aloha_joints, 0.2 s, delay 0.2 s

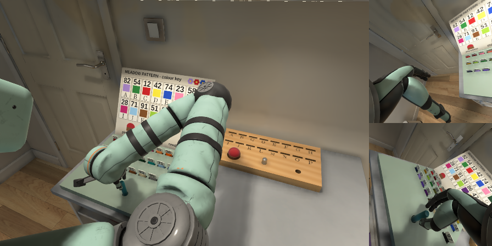R joints 107 57 -96 139 82 -102 149, 426 -102 84, 0 0 -100, 100 -7 0, 26, tips 13 20 105, 20 58 105, 6 59 106. L joints 149 70 -95 121 -115 103 -122, 447 124 344, 0 0 -100, -98 -19 0, 81, tips 13 10 103, 18 -89 104, 3 -90 105. Torso joints 163. Base. Camera -72 -242 639, 80 -12 -59, -18 -98 -5
[2.595, 1.222, -1.652, 2.115, -1.999, 1.794, -2.137, 1.00, 0.013, 0.010, 0.103, 0.018, -0.089, 0.104, 0.003, -0.090, 0.105, 1.860, 0.987, -1.669, 2.431, 1.427, -1.772, 2.595, 0.32, 0.013, 0.020, 0.105, 0.020, 0.058, 0.105, 0.006, 0.059, 0.106, 0.163, 0.000, 0.000, 0.000]

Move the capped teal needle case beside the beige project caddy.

[2.595, 1.222, -1.652, 2.115, -1.999, 1.794, -2.137, 1.00, 0.013, 0.010, 0.103, 0.018, -0.089, 0.104, 0.003, -0.090, 0.105, 1.836, 0.975, -1.681, 2.424, 1.395, -1.773, 2.605, 0.32, 0.013, 0.021, 0.104, 0.020, 0.058, 0.105, 0.006, 0.059, 0.106, 0.163, 0.000, 0.000, 0.000]
